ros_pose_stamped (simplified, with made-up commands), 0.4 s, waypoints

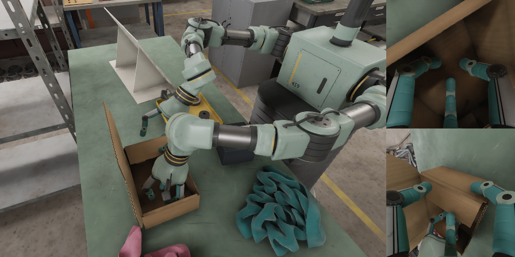R 671 -65 950, 62 2 -78, -68 52 -52, 71, tips 0 -43 146, 38 23 146, -37 21 146. L 722 76 882, 32 -3 -95, 95 -7 32, 37, tips 0 26 147, 24 -13 147, -24 -14 147. Base. Camera 809 388 1460, -36 -61 -71, -87 49 3
right_pose: {position: {x: 0.6714, y: -0.0647, z: 0.9495}, orientation: {x: -0.468, y: 0.820, z: -0.152, w: 0.292}}
right_gripper: {position: 0.0710}
right_thumb: {thumb_x: 0.0000, thumb_y: -0.0429, thumb_z: 0.1465}
right_index: {index_x: 0.0382, index_y: 0.0227, index_z: 0.1463}
right_middle: {middle_x: -0.0373, middle_y: 0.0215, middle_z: 0.1458}
left_pose: {position: {x: 0.7216, y: 0.0760, z: 0.8822}, orientation: {x: 0.723, y: 0.671, z: 0.109, w: 0.120}}
left_gripper: {position: 0.0375}
left_thumb: {thumb_x: 0.0000, thumb_y: 0.0257, thumb_z: 0.1466}
left_index: {index_x: 0.0236, index_y: -0.0129, index_z: 0.1467}
left_middle: {middle_x: -0.0239, middle_y: -0.0137, middle_z: 0.1467}
base: {forward: 0.0000, left: 0.0000, turn_left: 0.000}

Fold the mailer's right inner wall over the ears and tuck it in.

right_pose: {position: {x: 0.6823, y: -0.0649, z: 0.9425}, orientation: {x: -0.439, y: 0.839, z: -0.157, w: 0.280}}
right_gripper: {position: 0.0833}
right_thumb: {thumb_x: 0.0000, thumb_y: -0.0465, thumb_z: 0.1465}
right_index: {index_x: 0.0422, index_y: 0.0267, index_z: 0.1462}
right_middle: {middle_x: -0.0454, middle_y: 0.0267, middle_z: 0.1460}
left_pose: {position: {x: 0.7210, y: 0.0765, z: 0.8615}, orientation: {x: 0.722, y: 0.673, z: 0.109, w: 0.114}}
left_gripper: {position: 0.0623}
left_thumb: {thumb_x: 0.0000, thumb_y: 0.0264, thumb_z: 0.1473}
left_index: {index_x: 0.0337, index_y: -0.0280, index_z: 0.1496}
left_middle: {middle_x: -0.0389, middle_y: -0.0267, middle_z: 0.1517}
base: {forward: 0.0000, left: 0.0001, turn_left: 0.000}
